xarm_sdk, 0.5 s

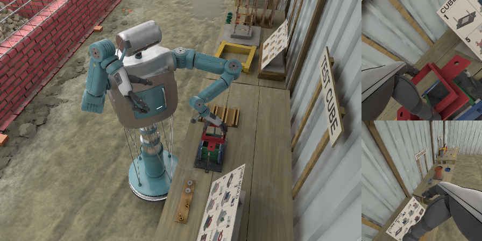R 515 -115 748, 24 72 -65, 85 -48 -21, 96, tips 15 -12 123, 21 106 124, 4 106 125. L 386 282 208, -2 5 -100, -65 -76 -2, 96, tips 15 12 123, 22 -111 122, 4 -109 124. Base. Camera 1245 -318 1421, -62 28 -73, 43 90 -2
right.set_servo_cartesian([514.5, -114.7, 747.6, -161.7, -46.8, 46.9])
right.set_gripper_position(850)
right.move_thumb(15.0, -12.0, 123.1)
right.move_index(21.2, 105.6, 124.3)
right.move_middle(4.0, 106.3, 125.3)
left.set_servo_cartesian([386.2, 281.6, 208.2, -178.6, 2.9, -40.2])
left.set_gripper_position(850)
left.move_thumb(15.4, 11.5, 122.7)
left.move_index(21.9, -111.2, 121.7)
left.move_middle(4.3, -109.0, 124.1)
base.move(0.0, 0.0, 0.0)

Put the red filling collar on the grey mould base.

right.set_servo_cartesian([514.0, -115.0, 747.7, -161.7, -46.9, 46.9])
left.set_servo_cartesian([382.6, 277.6, 192.3, -178.6, 2.9, -40.2])
left.set_gripper_position(815)
left.move_thumb(13.4, -21.4, 124.7)
left.move_index(19.9, -78.0, 127.7)
left.move_middle(4.4, -89.9, 126.1)
base.move(0.2, -0.2, 0.0)
